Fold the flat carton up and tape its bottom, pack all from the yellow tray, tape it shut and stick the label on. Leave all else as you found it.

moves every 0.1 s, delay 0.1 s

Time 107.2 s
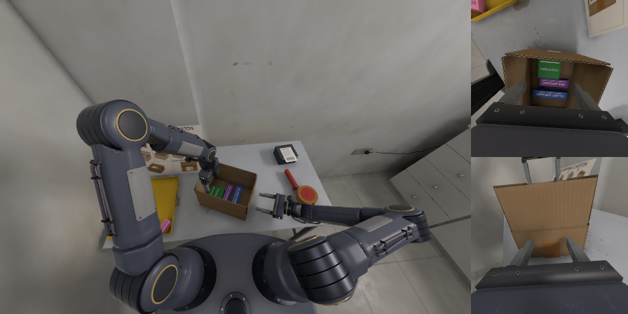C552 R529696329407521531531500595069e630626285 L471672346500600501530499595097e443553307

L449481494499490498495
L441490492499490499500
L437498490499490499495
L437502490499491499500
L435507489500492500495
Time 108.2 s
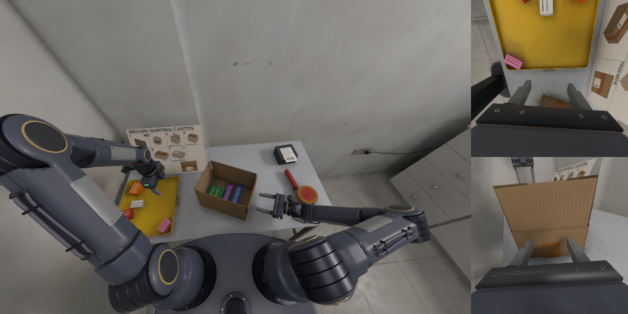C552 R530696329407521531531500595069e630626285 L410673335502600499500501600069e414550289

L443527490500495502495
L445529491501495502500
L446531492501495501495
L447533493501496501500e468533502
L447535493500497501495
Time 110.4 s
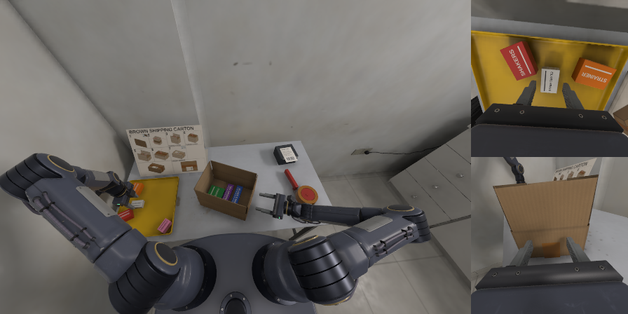C552 R530696329407521531531500595069e630626285 L365709329500600500488500599054e387582295

L500518499
L500506499
hold
L501499499500500500495
hold
hold
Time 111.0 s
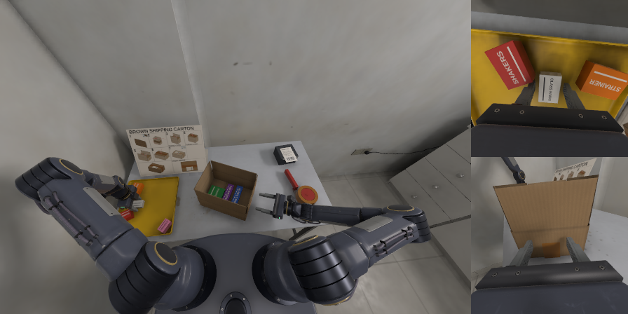C552 R530696329407521531531500595069e630626285 L365716329500600500488500599057e386589297

L500499500500500500495
hold
L500499499500500500495
hold
L500499499501500500495
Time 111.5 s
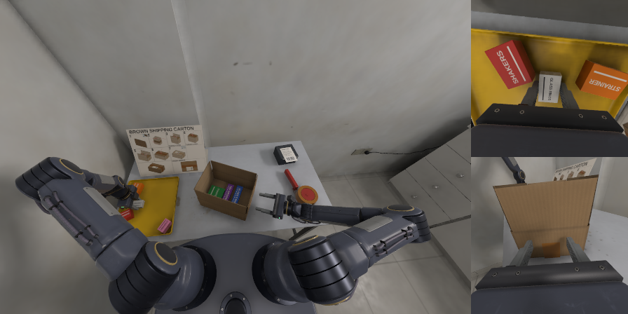C552 R530696329407521531531500595069e630626285 L365716329500600500488500599042e386589297

hold
L500500499500500500495
hold
L500500499500500500495
hold
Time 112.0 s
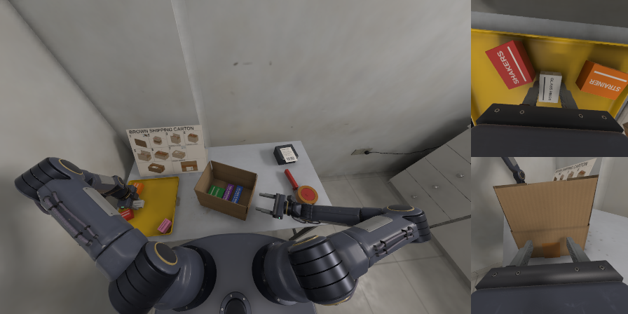C552 R530696329407521531531500595069e630626285 L365716329500600500488500599039e386589297

hold
L500476500
L504454500500502500500
L522449503501511501500
L542458505500521502500
L552463507500527502500e527462497
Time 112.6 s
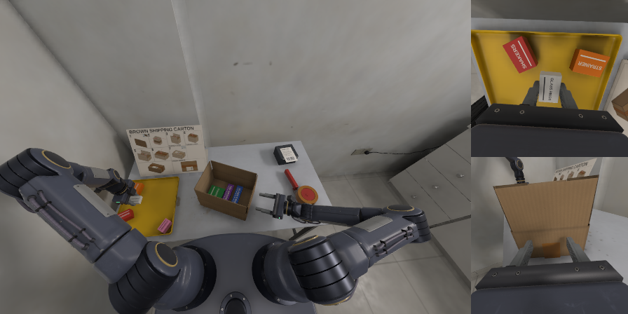C552 R530696329407521531531500595069e630626285 L368702330500600501495499600039e390576294

L554464507500529502500e526466495
L554465507500529502500e526469494
L555466507499528502500
L557467507498527501500
L556468506498526500500
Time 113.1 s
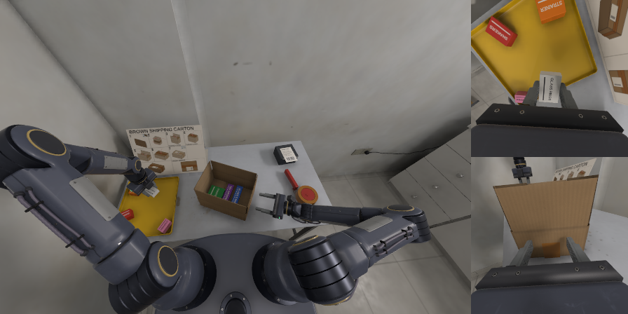C552 R530696329407521531531500595069e630626285 L399681335495600502549501587039e405558292

L556470506498526500500
L559471506498526500500
L560474506498526500500
L559477506498525499500
L560480505498525499500
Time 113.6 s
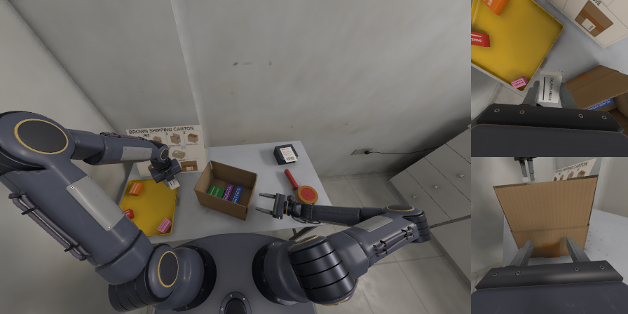C552 R529696329407521531531500595069e630626285 L430666339495600500584504555039e416549289

L562482505498525499500e515500511
L562486505498525498500
L563489505499525498500
L564494505499525498500
L564497504499525498500
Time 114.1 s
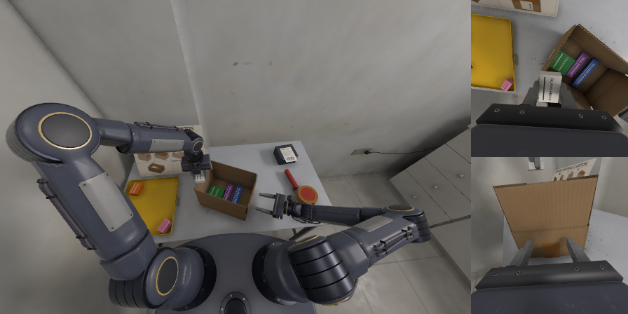C552 R530696329407521531531500595069e630626285 L464658342497600499599503511039e426548296

L563501504500525498500
L564504504501524498500
L563509503501518498500e535519527
L558511502501511499500e535520524
L536507501501505499500e524513514
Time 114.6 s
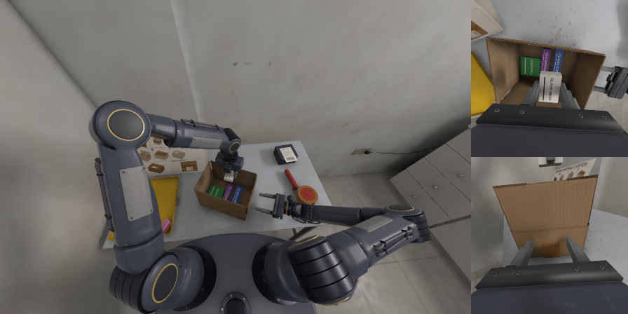C552 R529696329407521531531500595069e630626284 L494660345499600499596501473039e442556310

L513502500
hold
hold
hold
hold
L498499499
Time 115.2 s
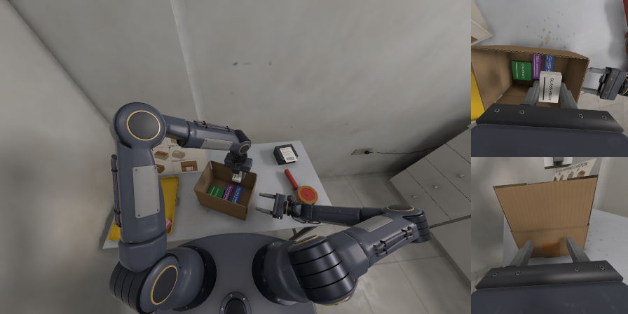C552 R529696329407521531531500595069e630626284 L504662346500600500595500469039e448559313

hold
hold
hold
L499522499
L499544499
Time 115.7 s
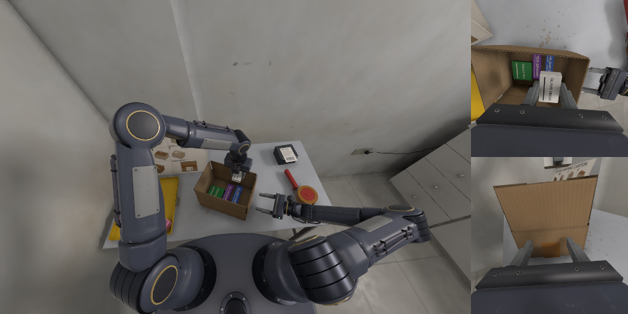C552 R529696329407521531531500595069e630626284 L503662346500600500595500469039e448559313

L499554499
L499552499
L499551499
L499550499e515532517
L499546499e513532515
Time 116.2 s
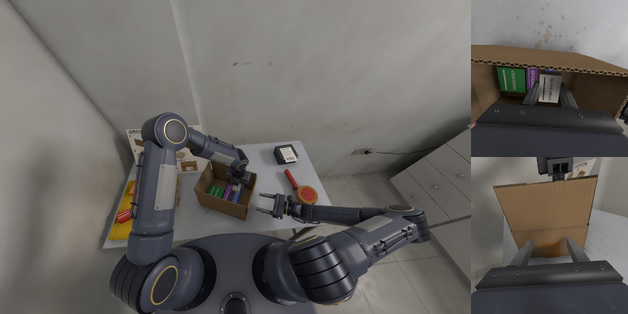C552 R529696329407521531531500595069e630626284 L503691346500600500595500469039e456572322

L499539499
L499530499
L499522499501500500513
L499512499
hold
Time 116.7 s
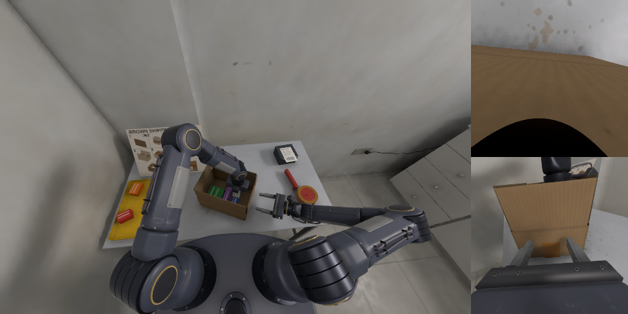C552 R529696329407521531531500595069e630626284 L503708346500600500595500469039e462585328

hold
hold
hold
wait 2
L500485500
L500469500
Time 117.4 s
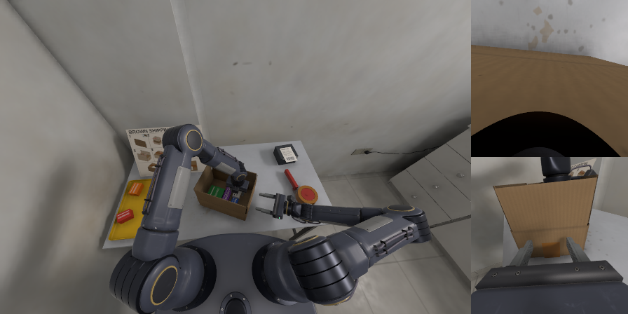C552 R529696329407521531531500595069e630626284 L503708346500600500595500469052e462585328

L500454499
L499447498
L499442499e478468484
L498443499499500500500
L493447500499499500500
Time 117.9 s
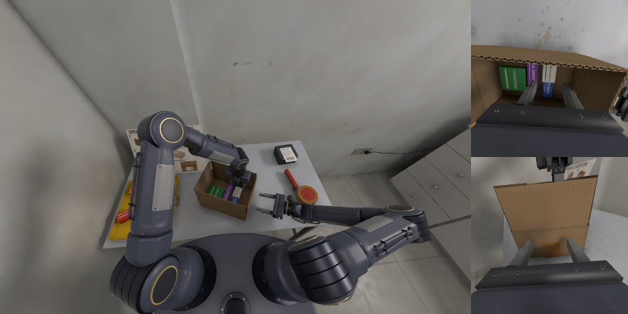C552 R529696329407521531531500595069e630626284 L503683346500600501595500469052e455570321

L485451501499498500503
L465465503499495500500
L446480505500493500506
L436489505500493500500
L435493504500494499500
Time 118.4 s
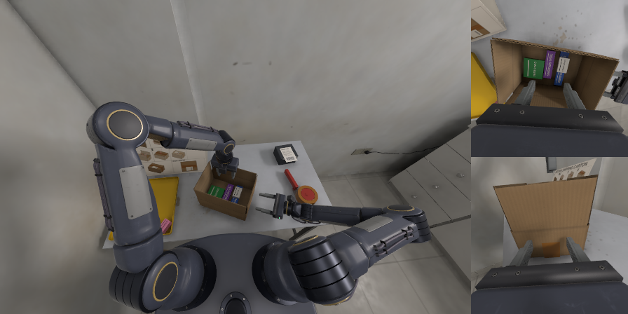C552 R529696329407521531531500595069e630626284 L487664347500600500597500476058e440557311

L433496504499495499500e459495481
L434498503500496500504e462498482
L434502503500496500500
L434505502500497500500
L436508501500497500500
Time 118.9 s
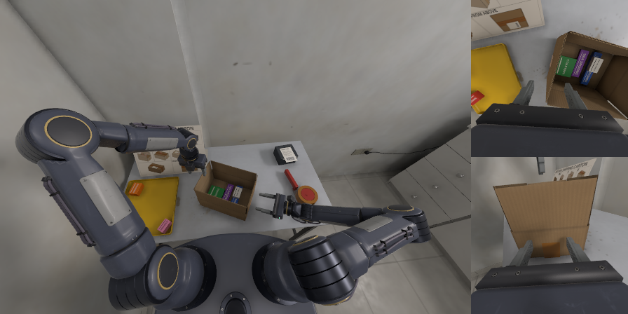C552 R530696329407521531531500595069e630626285 L455663349501600500599499484062e419554300

L436510501501498500504
L437512501501498500500
L436515501
L437518501501499500500
L437521501501499500504
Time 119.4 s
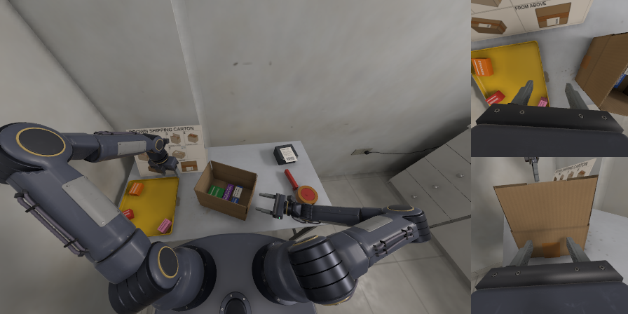C552 R530696329407521531531500595069e630626285 L418670350502600500599498488066e406558293

L439522500500499500500e474523497
L440523500500499500500e474526498
L440524500500499501500e476528500
L440526501
L441527502500499501500
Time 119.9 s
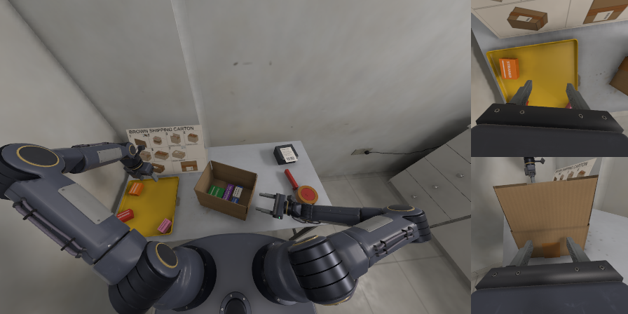C552 R530696329407521531531500595069e630626285 L386682350502600500599498489070e393570291

L440527502500498501503
L442527502500498502500
L445527501
L465517500
L488505500
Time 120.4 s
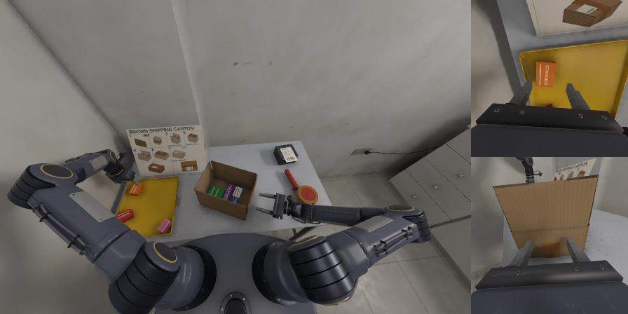C552 R530696329407521531531500595069e630626284 L358696350501600500600499492070e383590293

hold
hold
hold
hold
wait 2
L502499500
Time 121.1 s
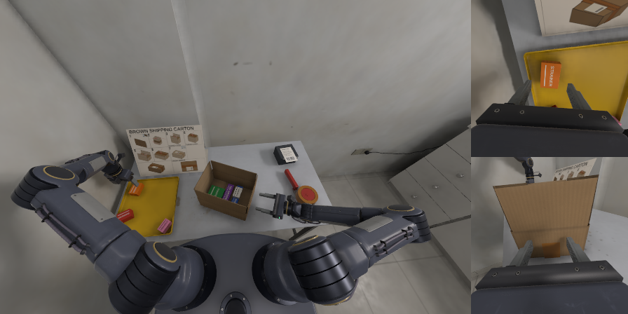C552 R530696329407521531531500595069e630626285 L355697351500600500600500492073e382592293

hold
hold
hold
L501517500
L501535501
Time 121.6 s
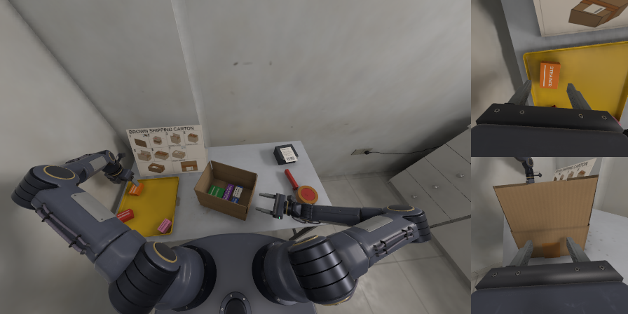C552 R530696329407521531531500595069e630626285 L355698351500600500600500492073e382592294

L501541501
L500531500
L500517499
L500505499
hold
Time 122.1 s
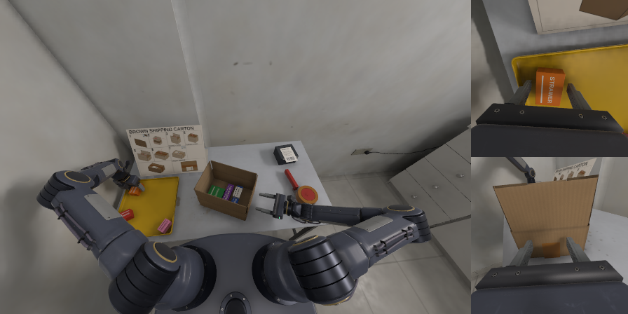C552 R530696329407521531531500595069e630626284 L356713351501600500600499492073e382604297

L501499499500500501495
hold
hold
hold
L500499499500500500495
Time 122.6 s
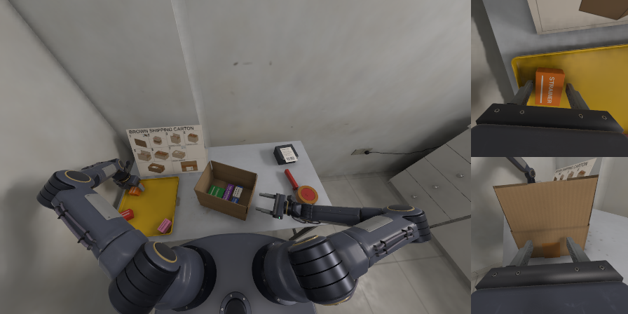C552 R530696329407521531531500595069e630626284 L356714351500600500600500492068e382604298

hold
L500499499500500500495
hold
L500499499500500500495
hold
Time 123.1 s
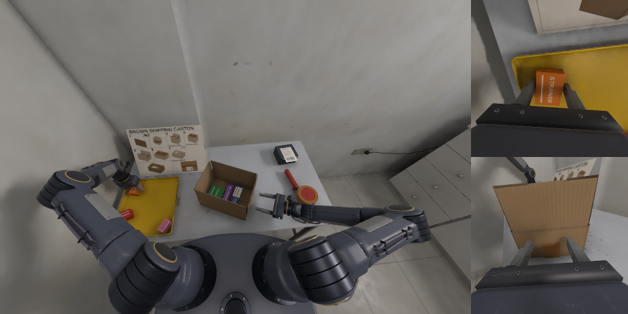C552 R530696329407521531531500595069e630626284 L356713351500600500600500492053e382604297

L501499500500500500495
hold
L500499499501500500495
hold
L500499499500500500495
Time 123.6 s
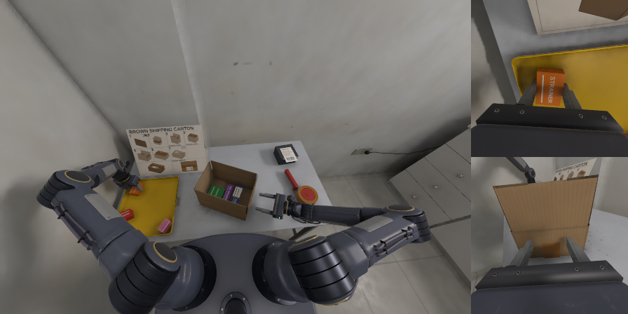C552 R530696329407521531531500595069e630626284 L356713351500600500600500492049e382604297

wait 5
L500499499
hold
hold
L500477499
L503456499500499500500e500468490
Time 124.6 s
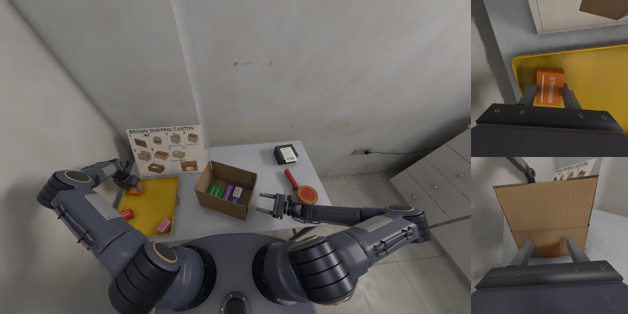C552 R530696329407521531531500595069e630626284 L356713351500600500600500492048e382604297

L520452502500493500500
L540463504500487501500
L551470506500484501500
L554470505500483501500
L554471503500482500500
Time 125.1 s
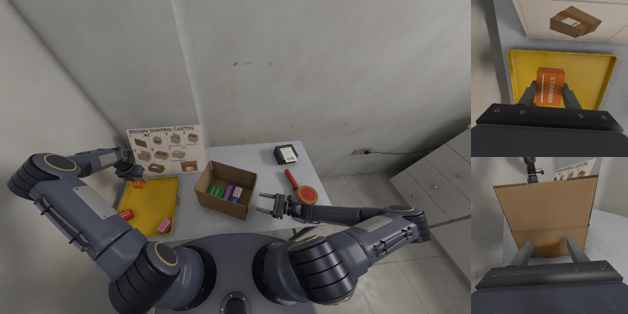C552 R530696329407521531531500595069e630626285 L369694353498600500600502508048e388584296

L555470503500481500500
L555470501500480500500
L555469500500480500500
L554469498499479499500
L554469497499478499500e526476497
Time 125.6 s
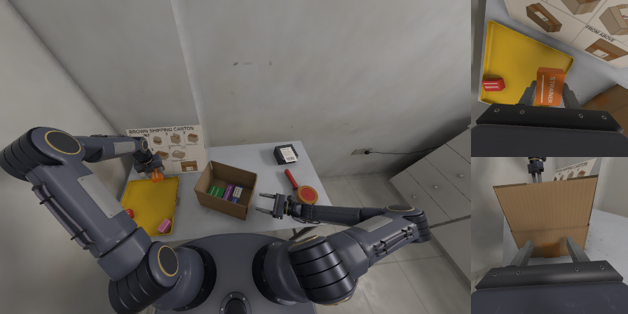C552 R530696329407521531531500595069e630626284 L401677355497600500589502545048e403565299

L554471495500477499500e525477495
L554473493500477499500e526479495
L556476492500477499500e526481496
L557479490500477499500
L558484489500478499500
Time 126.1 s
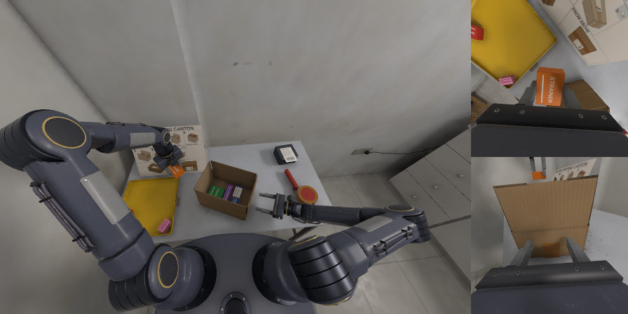C552 R530696329407521531531500595069e630626285 L427664353499600499567502575048e417553296

L559487488500479499500
L560492487500481499500
L559497487500484500500
L559503487501489500500
L555505489
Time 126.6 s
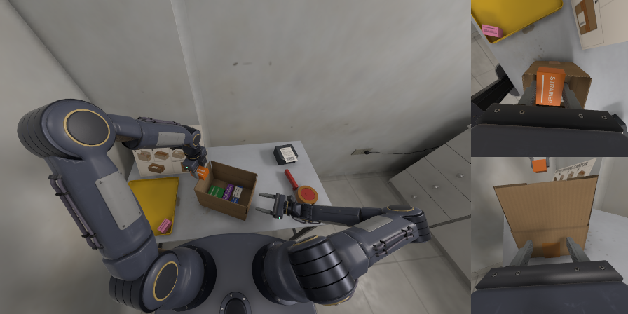C552 R529696329407521531531500595069e630626285 L462659347499600499534501594048e433547296

L534504493501498499500
L513501497
hold
hold
hold
